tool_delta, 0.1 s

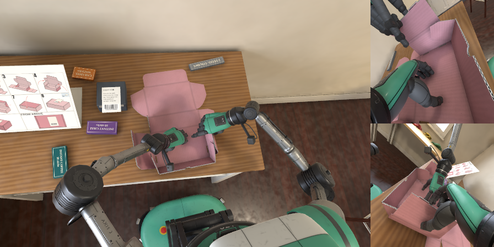R 205 984 291, -19 98 -3, -96 -19 -22, 56, tips 16 -1 124, 15 96 126, 6 43 74, -10 40 66, -22 39 59. L 93 1088 266, 0 100 1, -85 1 -52, 65, tips 16 -4 124, 21 -84 125, 4 -84 124, -12 -86 122, -28 -88 109. Base. Camera 1105, 12 94 32, 99 -13 0

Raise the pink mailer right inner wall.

R497499501500500500499t499502500i500500500m500500500r500500500l500500500 L501505517499500500496t499495500i500499500m500500501r500500500l500500500 B500500500
